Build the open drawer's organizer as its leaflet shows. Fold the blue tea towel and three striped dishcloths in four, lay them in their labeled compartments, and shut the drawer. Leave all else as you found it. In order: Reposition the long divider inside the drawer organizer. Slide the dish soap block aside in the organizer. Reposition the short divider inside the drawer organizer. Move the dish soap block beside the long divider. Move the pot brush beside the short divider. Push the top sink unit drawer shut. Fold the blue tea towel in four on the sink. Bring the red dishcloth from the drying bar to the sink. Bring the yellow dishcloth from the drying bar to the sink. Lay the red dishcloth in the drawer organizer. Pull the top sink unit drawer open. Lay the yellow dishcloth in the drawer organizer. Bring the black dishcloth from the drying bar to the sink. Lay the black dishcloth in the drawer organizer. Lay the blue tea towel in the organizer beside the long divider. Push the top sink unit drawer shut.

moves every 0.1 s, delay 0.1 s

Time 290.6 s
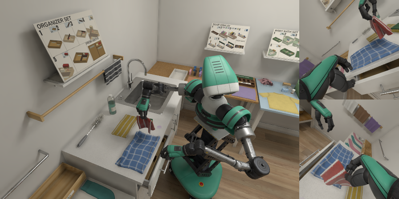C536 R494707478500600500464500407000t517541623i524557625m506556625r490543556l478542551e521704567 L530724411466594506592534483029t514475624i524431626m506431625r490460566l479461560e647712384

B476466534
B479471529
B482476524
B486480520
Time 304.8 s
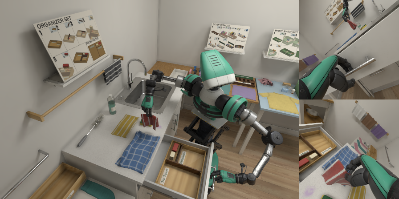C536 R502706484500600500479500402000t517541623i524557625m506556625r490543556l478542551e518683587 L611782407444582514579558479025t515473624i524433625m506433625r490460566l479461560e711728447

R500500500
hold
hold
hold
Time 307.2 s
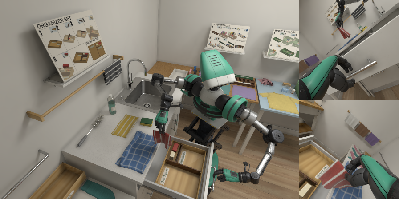C536 R525712446494598481469480407000t517541623i524557625m506556625r490543556l478542551e517680563 L615777406444582514579558479025t515473624i524433625m506433625r490460566l479461560e713726449

R522508469494502502500e507500472 L503495499
R523511471493502503500e507502475 L503495500
R523513472493502503500e508506473 L503495500
R523516473493502502500e508508475 L503495499
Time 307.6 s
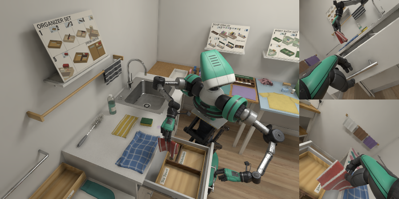C536 R534716433490596474467472410000t517541623i524557625m506556625r490543556l478542551e520681551 L616775406444582514579558479025t515473624i524433625m506433625r490460566l479461560e714726450

R524517474493501502500 L502496498
R524518475493501503500 L501496497500500499500e499504502
R524518475493501503500 L501495497500499499500e499505503
R524518475493501503500 L501495497e500502502
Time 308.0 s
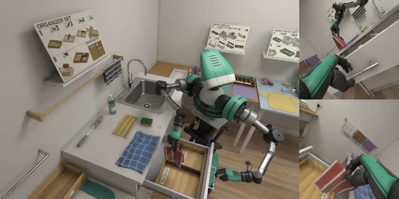C536 R543724421486593465466463414000t517541623i524557625m506556625r490543556l478542551e523685539 L617773405445582514580557479025t515473624i524433625m506433625r490460566l479461560e714726450

R524519475493501503500 L501496497e500500500
R523519477494501503500 L501496497500499499500
R521520479494500503500 L500495496
R518522482495500502500 L500495497
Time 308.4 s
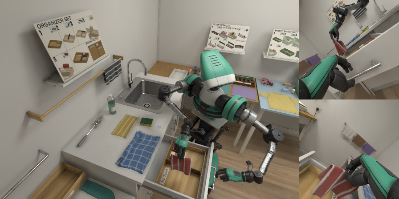C536 R553731410483589458466454418000t517541623i524557625m506556625r490543556l478542551e529691528 L617771403445583513580556481025t515473624i524433625m506433625r490460566l479461560e714726450

R516523486495500502500 L500495497500499500500
R513523490 L501495497500499499500
R510523493497500501500e509513491 L501496497500499499500
R506515496e506507495 L500497498
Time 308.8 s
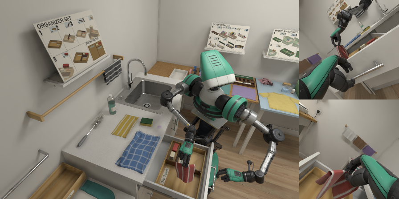C536 R559741404481586453467449420000t517541623i524557625m506556625r490543556l478542551e534699522 L618769402446583513581555482025t515473624i524433625m506433625r490460566l479461560e714726450

hold
hold
hold
hold
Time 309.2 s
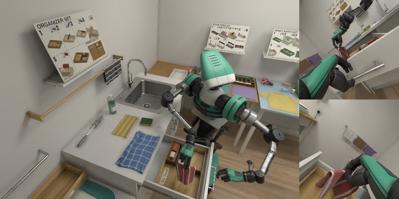C536 R560744404480585452468448421000t517541623i524557625m506556625r490543556l478542551e536701520 L617769401446583512581555482025t515473624i524433625m506433625r490460566l479461560e714725450

hold
R499499501
hold
R499500500
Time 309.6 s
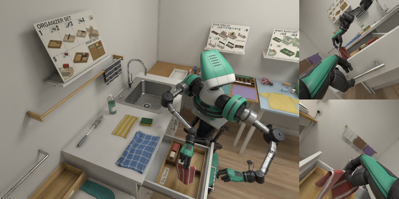C536 R560744404480585452467448421000t517541623i524557625m506556625r490543556l478542551e536701521 L617769401446583512581555482025t515473624i524433625m506433625r490460566l479461560e714725450

R500500500
hold
hold
hold
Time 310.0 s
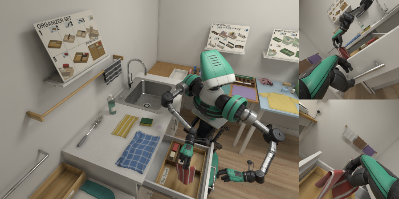C536 R560744404480585452468448421000t517541623i524557625m506556625r490543556l478542551e536701521 L617769401446583512581555482025t515473624i524433625m506433625r490460566l479461560e714725450

hold
R503509500 L500498499
R506517500499500500500 L500496497500499500500
R507520502499500501500 L501495496
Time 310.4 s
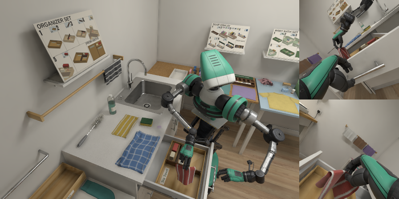C536 R561746404480585452468448421000t517541623i524557625m506556625r490543556l478542551e536702520 L617768401446583512581555482025t515473624i524433625m506433625r490460566l479461560e714725450

R506518505 L501495496500499499500
R506515509 L501495497
R505513512 L500495497500499499500
R505512513e496504505 L500496497
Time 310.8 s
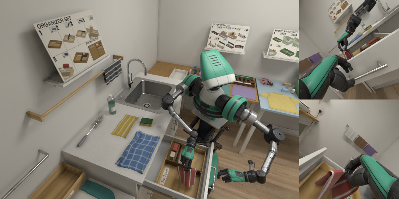C536 R563753406480585451468447422000t517541623i524557625m506556625r490543556l478542551e537707521 L618767399447584512582555483025t515473624i524433625m506433625r490460566l479461560e714724449

R505511513e496503504 L500496497
R505510513 L501495496499499499500
R505510514 L501495496
R505509514 L500495497500499499500
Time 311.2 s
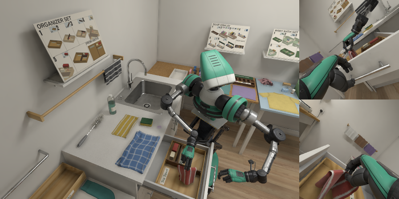C536 R566758412480585451468447422000t517541623i524557625m506556625r490543556l478542551e535709523 L618765398448584510583553484025t515473624i524433625m506433625r490460566l479461560e714724449

R505509514 L500495497
R505508514501500500500 L501496497500499500500
R506507515 L501496496
R506506515502500499500e496500505 L501496497500499499500
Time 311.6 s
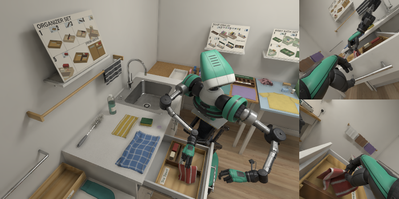C536 R568761417480585451468447421000t517541623i524557625m506556625r490543556l478542551e534711525 L618763396448585510583553485025t515473624i524433625m506433625r490460566l479461560e714723448

R506506516e496499504 L500495497500499499500
R506505516502500499500 L500495497
R506505516 L500495496500499499500e501495498
R505505515502500500500 L501495496e501494498
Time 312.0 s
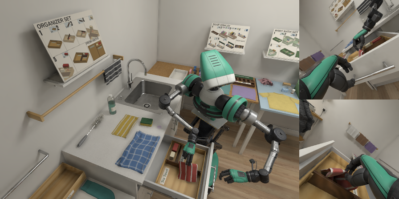C536 R571764425481586453467450420000t517541623i524557625m506556625r490543556l478542551e531712528 L618761395449585509584552486025t515473624i524433625m506433625r490460566l479461560e714722447

R506507515502500499500 L501495497499499500500
R506507515503500499500 L501495497499499500500
R506507515503500499500 L500496496500499499500
R505507515503500499500 L500496496
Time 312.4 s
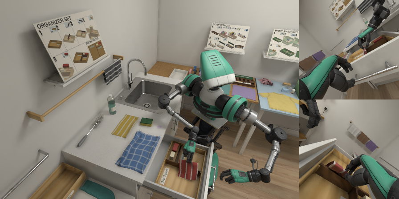C536 R573766430482588456467452419000t517541623i524557625m506556625r490543556l478542551e531713530 L619759393449586508585552487025t515473624i524433625m506433625r490460566l479461560e715721447

R505508515 L500495497500499499500
R505507514502500499500 L501495497
R506506513503500499500 L501496497
R505506512e499500501 L500496497500499500500
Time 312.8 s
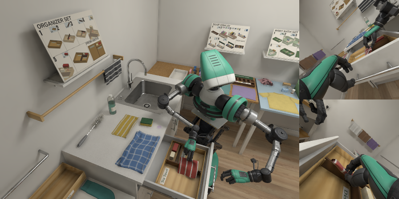C536 R576769437483590459466455417000t517541623i524557625m506556625r490543556l478542551e530715532 L619758392450586507585550488025t515473624i524433625m506433625r490460566l479461560e714720446

R504505510502500500500 L500497498
R502503506 L500498499
R501502504 L501499499
R501501503
